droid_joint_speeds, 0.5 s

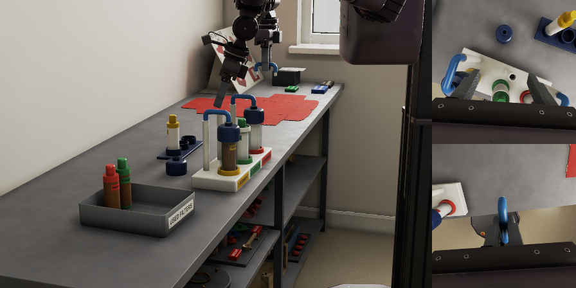R joints 135 63 -129 137 -78 14 -3, 339 -244 252, 1 0 -100, -31 -95 0, 11. L joints 115 24 -119 116 -63 -7 -2, 471 73 212, 34 -1 -94, -2 -100 1, 80. Torso joints 750. Base. Camera 375 1831 582, 6 -96 -27, -100 -6 -1

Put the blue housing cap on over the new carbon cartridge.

[0.00, 0.00, 0.00, 0.01, 0.00, -0.01, 0.00, 1.00, -0.31, -0.39, -0.14, -1.23, 0.09, 0.65, -0.62, 0.27, 0.002, 0.000, 0.000, 0.000]
